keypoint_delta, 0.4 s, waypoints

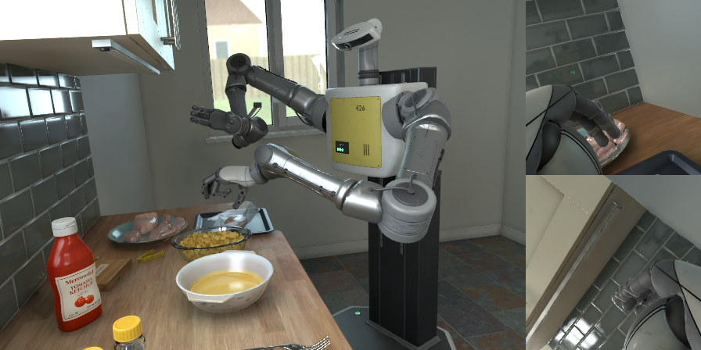R -155 52 1219, -11 -11 -99, -95 -28 14, 104, tips 9 -10 133, 25 112 135, 7 113 135, -11 113 131. L -135 285 1087, -40 82 42, 90 44 -1, 69, tips 12 -8 134, 26 -94 135, 7 -93 136, -11 -43 71. Camera 370, -1 20 98, 100 6 0

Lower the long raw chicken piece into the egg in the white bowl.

R500500500500500500500500500 L477496504561492507553545497t500500500m500501500r500500500
